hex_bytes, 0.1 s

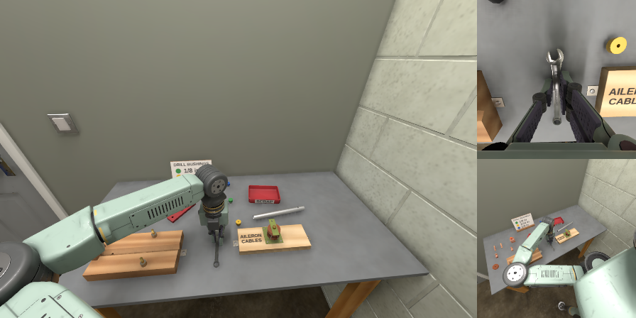R -73 530 367, 0 100 0, 100 0 5, 11. Base. Camera 548, 0 51 86, 100 0 0

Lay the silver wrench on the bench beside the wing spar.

800800800800800800FFF800800800
